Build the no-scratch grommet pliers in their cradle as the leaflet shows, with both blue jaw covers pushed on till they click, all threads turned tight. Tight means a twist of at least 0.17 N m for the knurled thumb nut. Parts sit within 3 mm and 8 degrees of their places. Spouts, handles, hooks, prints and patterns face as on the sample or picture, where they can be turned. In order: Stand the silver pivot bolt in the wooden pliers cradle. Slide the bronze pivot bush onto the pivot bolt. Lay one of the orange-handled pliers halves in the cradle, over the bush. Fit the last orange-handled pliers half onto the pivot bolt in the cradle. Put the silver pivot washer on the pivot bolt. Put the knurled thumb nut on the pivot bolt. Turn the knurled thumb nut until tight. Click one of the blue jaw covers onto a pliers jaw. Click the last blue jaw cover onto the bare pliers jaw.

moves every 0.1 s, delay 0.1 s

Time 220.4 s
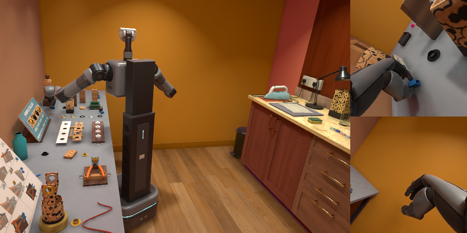C520 R415628883469582548456442569026t516525624i525568624m506568624r487540566e504649798 L253701788473596508512512401008t516470624i525436625m506456575r487460567e320643691

Li500504500
Lt500495500i499504500
Lt500495500i500504500
Lt500499500i500501500
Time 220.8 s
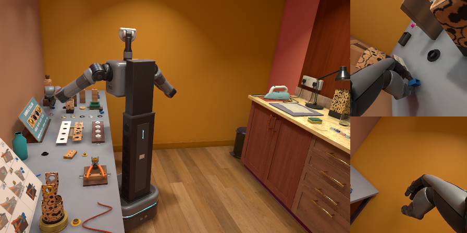C520 R415628883469582548456442569026t516525624i525568624m506568624r487540566e504649798 L253701788473596508512512402002t516466624i525440625m506456575r487460567e320643691

Lt501495498i500505498m500500499r500500499
Lt502490496i499510496m500500497r500500497
Lt502487495i499512495
Lt502488496m500500497r500500497
Lt502492498i499508498m500500497r500500497
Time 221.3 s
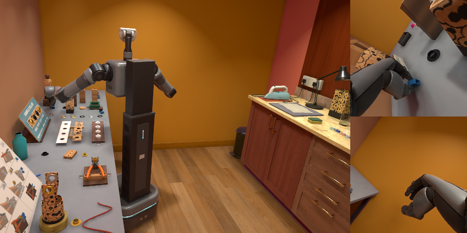C520 R415628883469582548456442569026t516525624i525568624m506568624r487540566e504649798 L253702788473596509512512402000t516464623i525441624m506456572r487460564e320643691

Lt502496499i500504499m500500497r500500497
Lm500500497r500500497
Li500505498m500500497r500500497
L500498500m500500497r500499498
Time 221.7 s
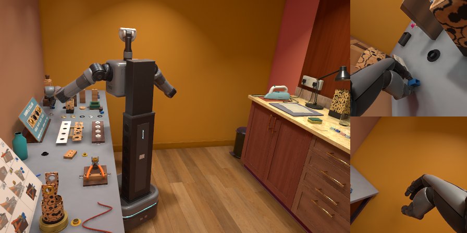C520 R415628883469582548456442569026t516525624i525568624m506568624r487540566e504649798 L253702788473596509512512402000t516465623i525440625m506456569r487460560e320643691

L500494500
L500488500
L500483500
L500476497
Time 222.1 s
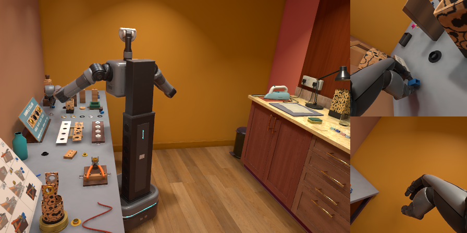C520 R415628883469582548456442569026t516525624i525568624m506568624r487540566e504649798 L253699788473596509512512402000t516465623i525441624m506456566r487459559e319642690

L502467493500502499500
L506464483500505499500
L510467470501508500500t502494498i500506498m500499500r500499500
L514476459501511500500t502493498i499507498m500499499r500499499
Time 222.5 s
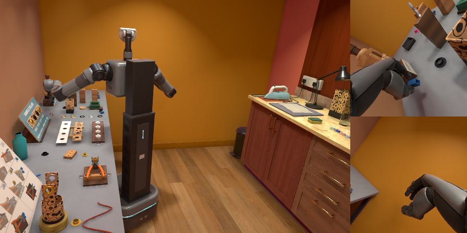C520 R415628883469582548456443569026t516525624i525568624m506568624r487540566e504649798 L255684783474596510507512401000t516465623i525441624m506456566r487459559e317636679

L516485454500513499500t502491498i499508497m500499498r500499498
L518493452500513499500t502490498i499510497r500499498
L518497451501514499500t502489497i499511496
L518499450501514499500t502488496i499512495m500500499
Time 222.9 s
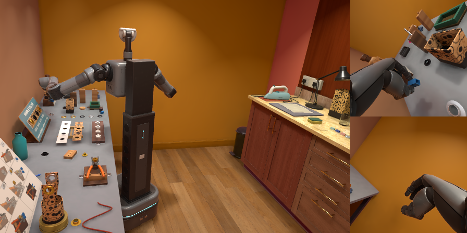C520 R415628883469582548456442569026t516525624i525568624m506568624r487540566e504649798 L263678764476596516489513401000t516464623i525441625m506455564r486457557e321627659

L518500450500514499500
L518501450500514499500
L518501451501514499500t504488496i499512496
L517501451500514499500
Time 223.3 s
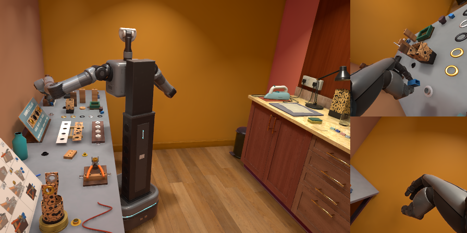C520 R415628883469582548456442569026t516525624i525568624m506568624r487540566e504649798 L272678743481596521469515406000t515464623i525441624m506455564r486457557e330622644

L517501451500514499500
L515501456500512499500
L512501465500509499500
L508501477500506499500e509498492
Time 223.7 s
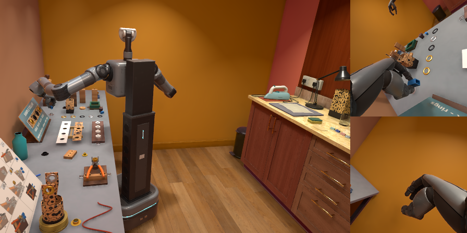C520 R415628883469582548456442569026t516525624i525568624m506568624r487540566e504649798 L280678725485596525452515414000t516464623i525441625m506455563r486457557e340622636

Le502497497
Lt503491497i499510496
Lt502495499i499506498
L500500499t502496499i499505498m500500501
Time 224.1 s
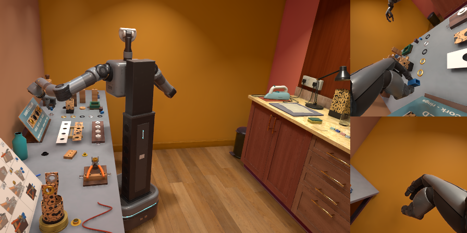C520 R415628883469582548456443569026t516525624i525568624m506568624r487540566e504649798 L282678721487596526449516416000t516465623i525441624m506455563r486457557e341621636

Lr500500501 B499500500
Lm500500502r500501501 B496500499
B491500498
B486500496
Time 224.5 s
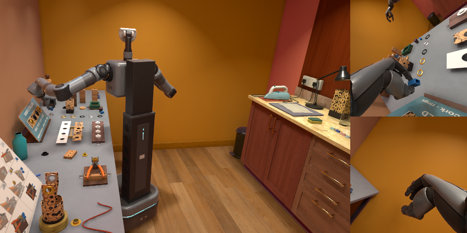C520 R416628883469582548456443569026t516525624i525568624m506568624r487540566e505649797 L283678720487596526449516416001t517465623i525441624m506455565r487458558e342621634

B482500494
B478500492
B473500490
B468501489
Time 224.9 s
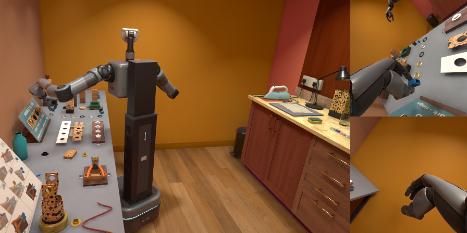C520 R424628876469582549457443570026t516525624i525568624m506568624r487540566e513649789 L289678716487596526448516416001t517465623i525441624m506455565r487458558e347621629

B464501488
B461501489
B457501490
B453501488
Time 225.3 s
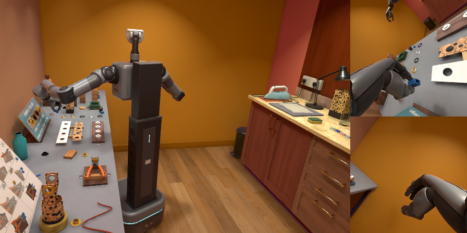C520 R441628865471582550460443571026t516525624i525568624m506568624r487540566e527649773 L300678709488596526445516418001t517465623i525441624m506455565r487458558e355621619

B449501487
B446501487
B442501486
B440501484
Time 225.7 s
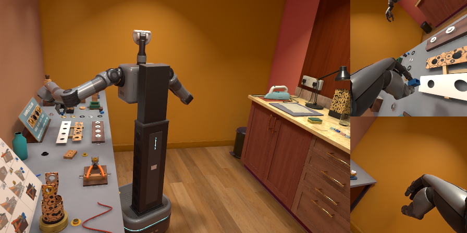C520 R462628847473582551463443573026t516525624i525568624m506568624r487540566e545649751 L314678697489596527441516421001t517465623i525441624m506455565r487458558e366621605

B437501483
B435501483
B433501483
B431501482
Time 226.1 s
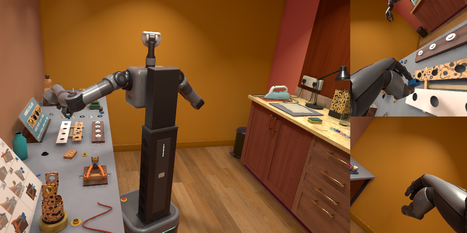C520 R487628824476582552467443575026t516525624i525568624m506568624r487540566e565649723 L332678682491596527437516424001t517465623i525441624m506455565r487458558e379621587

B429501481
B428501480
L500500500 B427502480
B426502480
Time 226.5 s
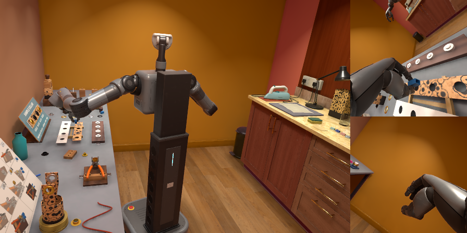C520 R514628797479582554471442576026t516525624i525568624m506568624r487540566e586649692 L350678664492596528433516428001t517465623i525441624m506455565r487458558e392621567

B425502481
B425501482
B426501481
B426502480
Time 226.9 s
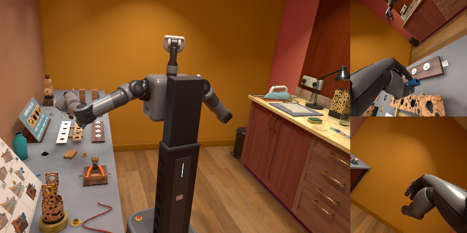C520 R540628767482582555476442578026t516525624i525568624m506568624r487540566e605649658 L369678645494596528429516432001t517465623i525441624m506455565r487458558e405621544

L500500501 B426502479
B427502481
L500500499 B429501483
B430501483
